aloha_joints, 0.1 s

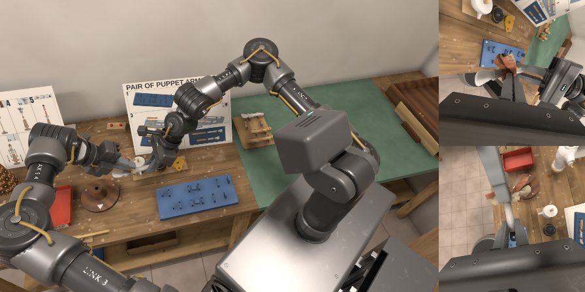R joints 101 16 -101 105 -49 -7 -63, 543 31 229, 25 49 -83, 88 -47 -2, 14. L joints 100 21 -103 71 -61 51 124, 568 80 258, -33 -61 -72, -33 -64 69, 2. Torso joints 738. Base. Camera 49 292 1047, 38 -47 -80, -73 -68 5
[1.738, 0.374, -1.802, 1.238, -1.067, 0.897, 2.167, 0.01, 1.759, 0.285, -1.769, 1.829, -0.854, -0.117, -1.101, 0.12, 0.738, 0.000, 0.000, 0.000]

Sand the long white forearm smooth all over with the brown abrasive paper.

[1.735, 0.372, -1.800, 1.240, -1.065, 0.893, 2.170, 0.00, 1.759, 0.286, -1.769, 1.830, -0.853, -0.118, -1.101, 0.00, 0.738, 0.000, 0.000, 0.000]
